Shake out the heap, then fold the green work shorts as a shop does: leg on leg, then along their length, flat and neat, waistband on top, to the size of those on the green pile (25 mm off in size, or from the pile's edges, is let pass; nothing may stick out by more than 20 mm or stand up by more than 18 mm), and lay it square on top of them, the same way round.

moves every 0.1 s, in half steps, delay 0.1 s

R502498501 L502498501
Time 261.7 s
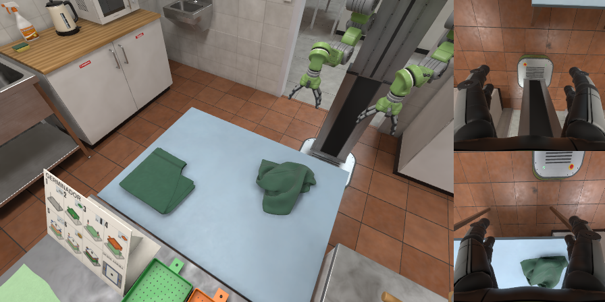C551 R603686491500600500586500449126t518426647i518574647m482574647r482426647e654649543 L677686445500600500414500551126t518574647i518426647m482426647r482574647e736642491

B503498500
B510494500
B520489500
L494502498 B530484500
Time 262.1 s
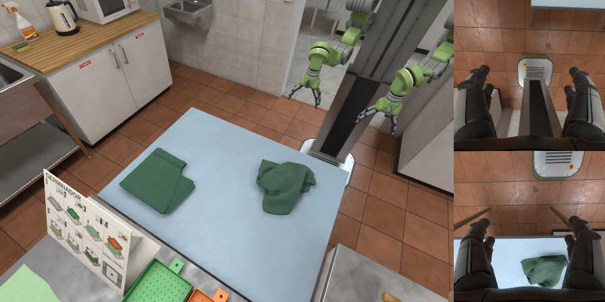C551 R601685489500600499586500449126t518426647i518574647m482574647r482426647e650649540 L675686443500600500414500551126t518574647i518426647m482426647r482574647e732642488

B539478499
B546474499
B551471499
B554470500
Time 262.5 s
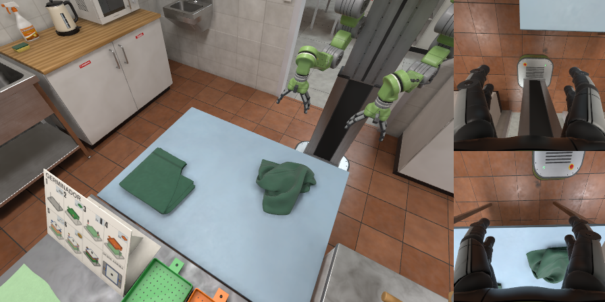C551 R577686476500600500586500449126t518426647i518574647m482574647r482426647e631649530 L651686430500600500414500551126t518574647i518426647m482426647r482574647e713642478

B556469500
B556469500
B553470499
B549472499
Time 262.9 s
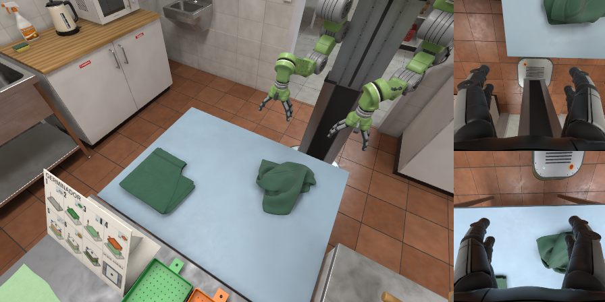C551 R557686464500600500586500449126t518426647i518574647m482574647r482426647e607649516 L631686418500600500414500551126t518574647i518426647m482426647r482574647e690642464

B544475499
B537480500
B527485500
R509496504 B517490500
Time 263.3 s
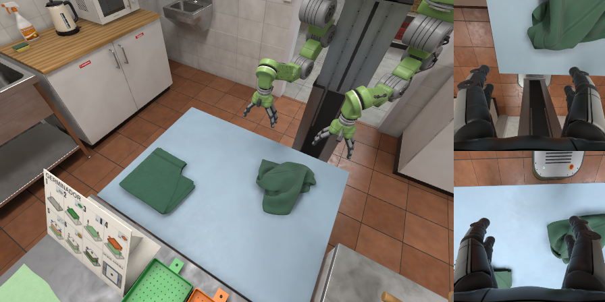C551 R540686455501600500586499448126t518426647i518574647m482574647r482426647e592649507 L614686409501600500414500551126t518574647i518426647m482426647r482574647e674642455

B508495500
hold
hold
hold
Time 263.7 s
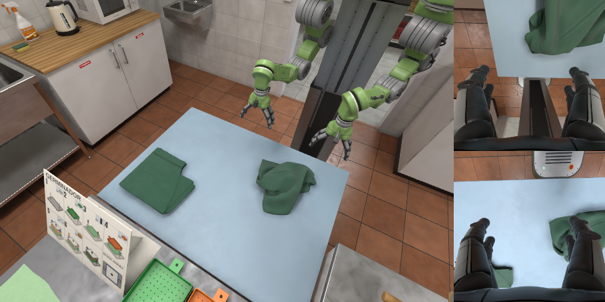C551 R539686455500600500586500448126t518426647i518574647m482574647r482426647e590649506 L613686409500600500414500551126t518574647i518426647m482426647r482574647e672642454

hold
hold
hold
hold
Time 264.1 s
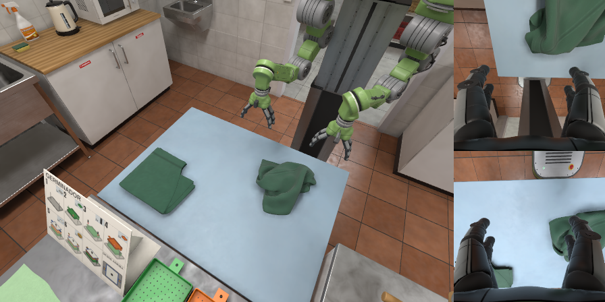C551 R539686454500600500586500448126t518426647i518574647m482574647r482426647e589649506 L612686408500600500414500551126t518574647i518426647m482426647r482574647e671642454

hold
hold
E507503
E528513
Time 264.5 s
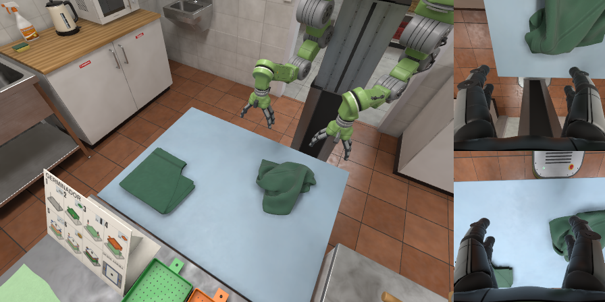C551 R539686454500600500586500448126t518426647i518574647m482574647r482426647e589649506 L613686408500600500414500551126t518574647i518426647m482426647r482574647e671642454

E553524
E568531
E561528
hold
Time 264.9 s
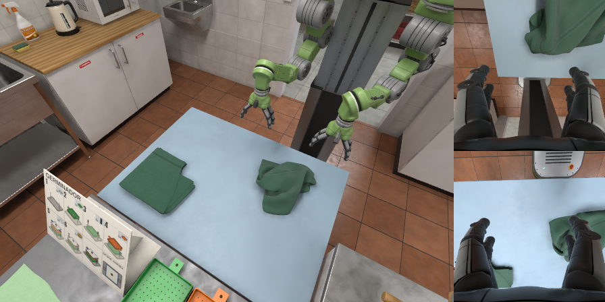C551 R539686454500600500586500448126t518426647i518574647m482574647r482426647e589649506 L612686408500600500414500551126t518574647i518426647m482426647r482574647e671642454

hold
hold
hold
hold
hold
